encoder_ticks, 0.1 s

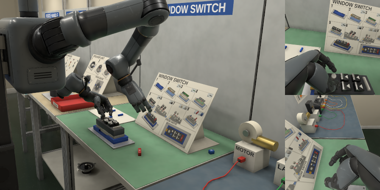R joints 103 57 -113 123 -112 77 29, 458 -153 173, 60 20 -78, -20 -90 -39, 19, tips 17 22 124, 26 71 125, 6 44 74, -13 40 67. L joints 38 73 -97 136 -20 -46 154, 373 53 97, 4 -68 -73, -95 -26 19, 11, tips 17 -27 123, 25 -66 125, 6 -44 75, -13 -41 66. Torso joints 763. Base. Camera -178 -1046 521, 55 79 -26, 82 -57 2
3218,2693,767,3443,779,2926,2383,19,17,22,124,26,71,125,6,44,74,-13,40,67,2483,2884,945,3598,1818,1524,3804,11,17,-27,123,25,-66,125,6,-44,75,-13,-41,66,763,0,0,2048

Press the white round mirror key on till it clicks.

3217,2693,767,3441,779,2925,2381,19,17,22,124,26,71,125,6,44,74,-13,40,67,2483,2891,925,3612,1807,1515,3815,11,17,-26,123,25,-66,125,6,-44,75,-13,-41,66,763,0,0,2048
